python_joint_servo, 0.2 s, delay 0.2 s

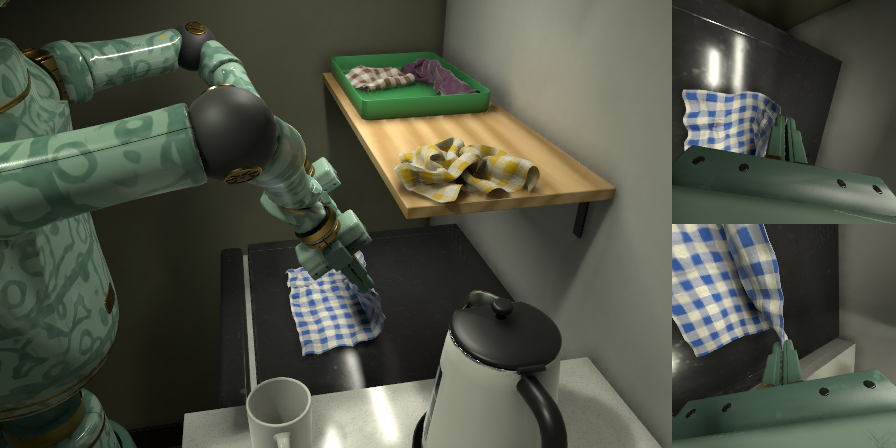R joints 107 2 -131 90 -131 60 -2, 551 -19 138, 54 -1 -84, 84 0 54, 2. L joints 100 37 -122 105 68 -73 14, 551 217 141, 56 14 -82, 83 -10 55, 2. Torso joints 406. Base. Camera 348 -768 679, 18 86 -48, 98 -21 -1
right.servo_j([1.875, 0.037, -2.295, 1.563, -2.291, 1.044, -0.033])
right.gripper.move(0.002)
left.servo_j([1.751, 0.646, -2.126, 1.833, 1.187, -1.282, 0.244])
left.gripper.move(0.002)
torso.move(0.406)
base.move(0.000, 0.000, 0.000)

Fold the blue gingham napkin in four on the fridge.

right.servo_j([1.811, 0.019, -2.333, 1.523, -2.469, 1.032, 0.097])
right.gripper.move(0.004)
left.servo_j([1.655, 0.640, -2.098, 1.786, 1.015, -1.263, 0.290])
left.gripper.move(0.000)
